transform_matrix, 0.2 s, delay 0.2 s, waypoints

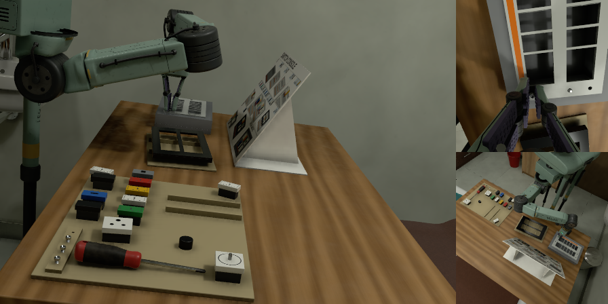R 386 428 70, 0 0 -100, 98 18 0, 7. Base. Camera 939 -1144 454, -21 93 -29, 95 26 14
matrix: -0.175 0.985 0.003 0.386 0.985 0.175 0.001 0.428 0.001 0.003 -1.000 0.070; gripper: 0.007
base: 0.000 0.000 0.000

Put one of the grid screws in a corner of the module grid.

matrix: 0.484 0.875 0.007 0.391 0.875 -0.484 0.006 0.427 0.009 0.003 -1.000 0.069; gripper: 0.000
base: -0.001 0.000 0.000
